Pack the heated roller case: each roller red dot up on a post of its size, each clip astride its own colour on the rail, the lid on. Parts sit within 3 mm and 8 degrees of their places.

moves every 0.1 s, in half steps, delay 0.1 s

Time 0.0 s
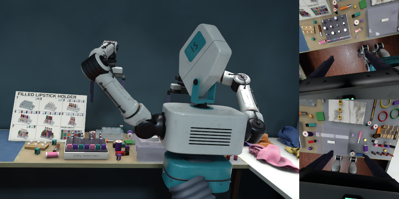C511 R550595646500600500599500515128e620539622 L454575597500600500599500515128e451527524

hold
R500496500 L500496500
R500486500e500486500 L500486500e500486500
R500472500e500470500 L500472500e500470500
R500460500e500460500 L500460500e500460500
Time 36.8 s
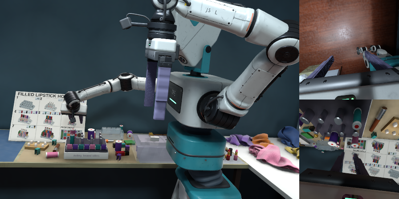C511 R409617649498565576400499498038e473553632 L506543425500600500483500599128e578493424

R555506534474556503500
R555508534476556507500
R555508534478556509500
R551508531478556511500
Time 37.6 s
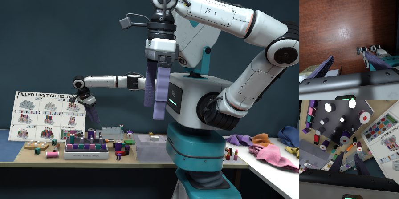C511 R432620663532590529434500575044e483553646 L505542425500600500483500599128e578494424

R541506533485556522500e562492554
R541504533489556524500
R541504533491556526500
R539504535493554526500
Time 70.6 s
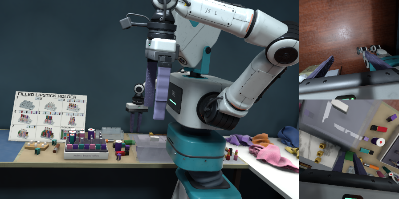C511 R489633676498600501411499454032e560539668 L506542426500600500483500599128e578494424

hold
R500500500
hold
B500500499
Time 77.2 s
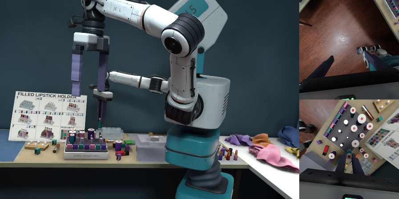C511 R440615653499600500432499573021e515555649 L457542470500600500535500594128e519494432

R502518500
R504538500
R502546500
R500544500
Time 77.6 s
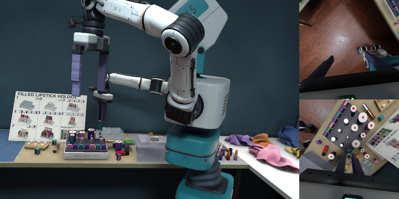C511 R440619653500600500432500573021e515557649 L457542470500600500535500594128e519494432

R500544500
R498538500
R498530500
R500524500500500500510
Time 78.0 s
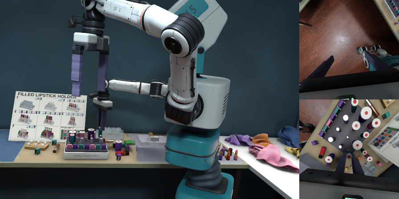C511 R440629653500600500432500573021e516562648 L457542470500600500535500594128e519494432

R500516500
R500510500
hold
hold
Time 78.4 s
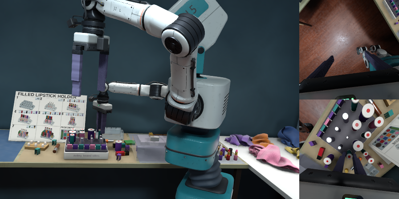C511 R440632653500600500432500573031e515564648 L457542470500600500535500594128e519494432

hold
hold
hold
R502474500
R508448502e514470516
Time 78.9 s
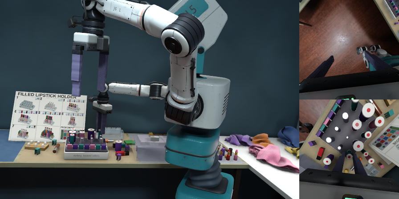C511 R440632653500600500432500573031e515564648 L457542470500600500535500594128e519494432

R542446511e541478545
R579462522500496500500e576494570
R605484531
R617498531498494500514
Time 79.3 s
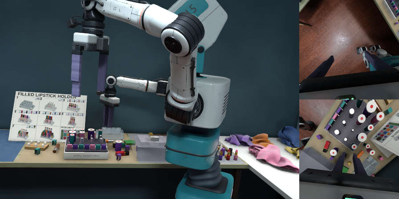C511 R452622656499600501430499572031e525560658 L457542470500600500535500594128e519494432

R621506531498494498500
R621504531498494498500
R621504531498494496500
R621504533498494496500
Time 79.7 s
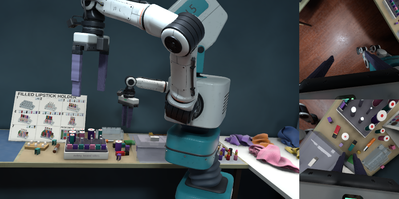C511 R479622664498600501427498569040e551561671 L457542470500600500535500594128e519494432

R621506531498494498500
R623506532498494498500
R621504533498494498500
R621506533498494498500
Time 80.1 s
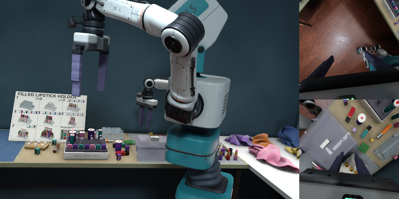C511 R506623671499600500424499565045e578557674 L457542470500600500535500594128e519494432

R621508531500494498500
R619510531500494500500
R617512531498494500500e599456455
R617514533498494498500e587464450
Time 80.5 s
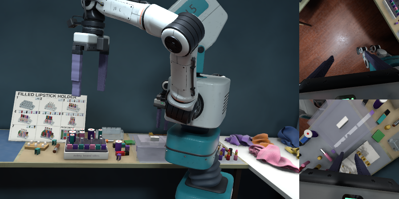C511 R532625679499600500421499562045e604546669 L457542470500600500535500594128e519494432

R617516533500496498500e580466446
R619520531500496498500
R617522531500494500500
R615524531500494500500
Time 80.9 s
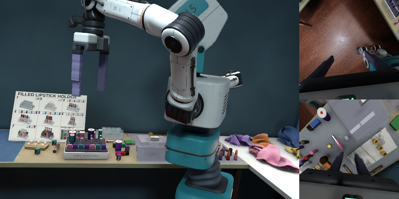C511 R559629686499600500419499559045e622538657 L457542470500600500535500594128e519494432

R603524529500496498500
R585520524500496498500
R560514516
R538510509502498500500
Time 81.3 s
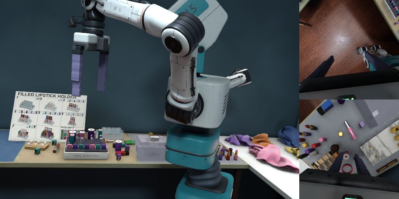C511 R580634692499600499417500556045e630533648 L457542470500600500535500594128e519494432

R516504506
R504500502
hold
hold
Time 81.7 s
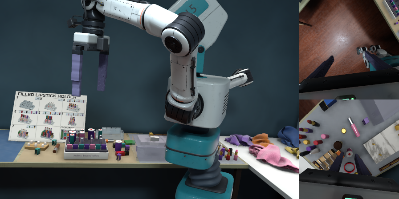C511 R583635693499600500417499555045e631533646 L457542470500600500535500594128e519494432

hold
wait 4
R498514502498500498504
R500530506
R500538506500498498500e490514516
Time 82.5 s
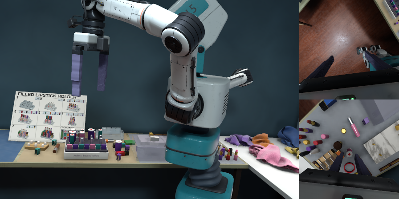C511 R583636693500600500417500555045e630533647 L457542470500600500535500594128e519494432

R502540500500498498460e494516512
R500528500502500500460
R500512500502502500460
R500504500500500500460
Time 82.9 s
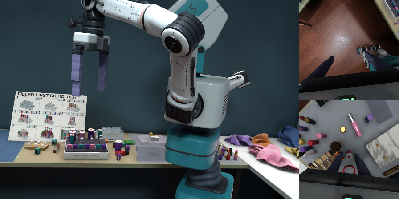C511 R583644693501600500416501555049e628536650 L457542470500600500535500594128e519494432

R500500500500500500463
hold
hold
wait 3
R500476500500500502500
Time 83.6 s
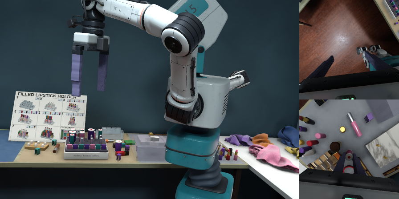C511 R583644693501600500416501555028e628536650 L457542470500600500535500594128e519494432

R494450498
R472430489
R449422481
R425432472
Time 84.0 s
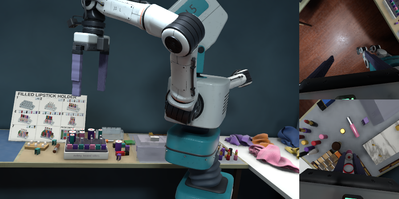C511 R580634692499600500417499555028e630534647 L457542470500600500535500594128e519494432

R407448465
R395464463
R391474461500498500500e455528551
R389480459e442536556
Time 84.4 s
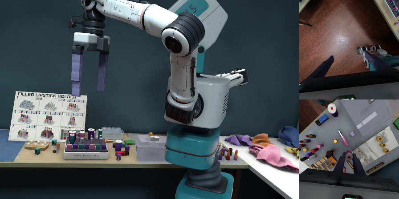C511 R561622685500600500417500555028e625534653 L457542470500600500535500594128e519494432

R389480459e430538558
R391484461e422542556
R389486461
R389486459
